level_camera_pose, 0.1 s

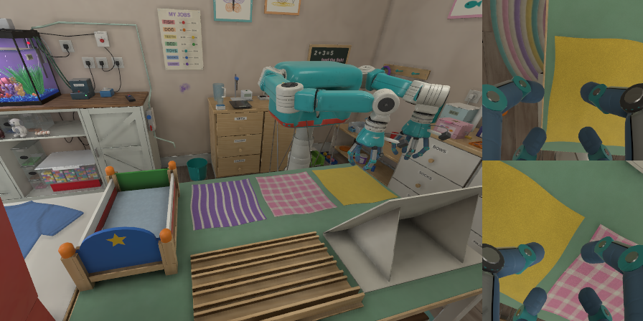R 432 377 661, -1 100 1, -100 -1 1, 44, tips 0 -28 123, 28 0 123, 0 29 123, -28 0 123. L 622 367 720, 0 100 0, -43 0 -90, 44, tips 0 28 123, 28 0 123, 0 -29 123, -29 0 123. Base. Camera 546, 1 50 87, 100 -3 0
R608594415499600501400499501044t500500500i500500500m500500500r500500500 L655592430500600500457500410044t500500500i500500500m500500500r500500500 B500500500

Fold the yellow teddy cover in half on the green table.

R607593417500600500400500501044 L655591432500600499456499410044t500500499r499500500 B500504468
